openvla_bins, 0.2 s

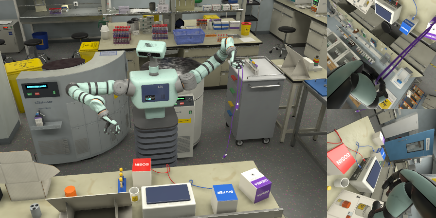R -301 153 1791, -8 100 4, 98 9 -18, 19, tips 14 17 90, 14 62 92, 5 36 62. L 473 -251 1825, 77 51 -40, 64 -61 47, 0, tips 13 -37 91, 16 -42 92, 6 -38 52. Base. Camera 1427, -1 -87 -50

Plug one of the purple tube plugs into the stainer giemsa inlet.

128 128 128 128 128 128 60 128 128 128 128 128 128 128 128 128 127 107 118 108 121 122 0 128 128 128 128 128 128 128 128 128 128 128 128
